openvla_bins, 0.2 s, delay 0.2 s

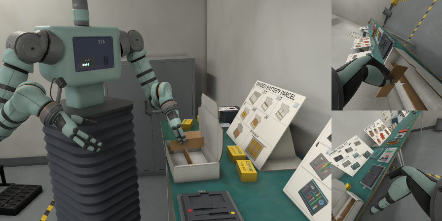R -190 65 738, 77 31 55, 32 56 -77, 81, tips 13 -10 103, 18 89 104, 3 90 105. L 58 112 1000, 38 88 28, -19 -23 96, 0, tips 13 -32 105, 17 -44 106, 4 -45 105. Base. Camera 463, -4 -97 -25

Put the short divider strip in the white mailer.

128 128 128 128 128 128 255 128 128 128 128 128 128 128 128 128 128 128 128 128 128 128 1 128 128 128 128 128 128 128 128 128 128 128 128
